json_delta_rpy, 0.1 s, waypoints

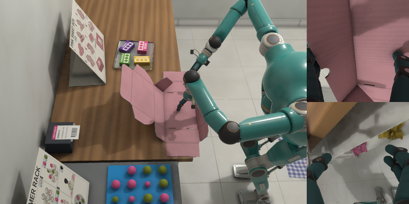R 478 -301 744, 58 39 -72, -23 -76 -60, 99, tips 0 -59 145, 12 58 147, -12 58 146. L 501 24 829, -17 -10 -98, 98 -14 -16, 126, tips 0 75 146, 12 -76 146, -12 -74 147. Base. Camera 780 1123 2094, -5 -67 -74, -100 4 3

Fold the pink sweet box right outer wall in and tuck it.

{"right": {"position": {"x": 9.8, "y": 7.9, "z": 29.3}, "rotation": {"roll": 0.0, "pitch": 0.1, "yaw": 0.4}, "thumb": {"thumb_x": 0.0, "thumb_y": -0.3, "thumb_z": -0.1}, "index": {"index_x": 0.0, "index_y": 0.4, "index_z": -0.1}, "middle": {"middle_x": 0.0, "middle_y": 0.4, "middle_z": 0.0}}, "left": {"position": {"x": 0.8, "y": 0.9, "z": -8.5}, "rotation": {"roll": 0.5, "pitch": 1.8, "yaw": 0.2}, "thumb": {"thumb_x": 0.0, "thumb_y": -0.5, "thumb_z": 0.5}, "index": {"index_x": 0.0, "index_y": 4.9, "index_z": 2.0}, "middle": {"middle_x": 0.0, "middle_y": 0.8, "middle_z": 0.1}}, "base": {"forward": -0.7, "left": 0.0, "turn_left": 0.0}}
